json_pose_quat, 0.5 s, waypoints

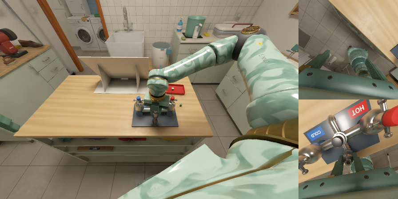R 381 -200 99, 0 0 -100, -64 -77 0, 29. L 413 303 281, 0 0 -100, 0 -100 0, 110. Base. Head -27 48. Camera 131 -36 537, 59 -30 -75, -45 -89 0
{"right": {"position": [0.381, -0.200, 0.099], "rotation": [0.001, 0.941, -0.338, -0.001], "gripper": 0.029}, "left": {"position": [0.413, 0.303, 0.281], "rotation": [0.000, -1.000, 0.000, 0.001], "gripper": 0.110}, "base": [0.000, 0.000, 0.000], "head": [-0.470, 0.842]}

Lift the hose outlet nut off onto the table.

{"right": {"position": [0.381, -0.200, 0.102], "rotation": [-0.003, 0.998, 0.059, -0.001], "gripper": 0.000}}
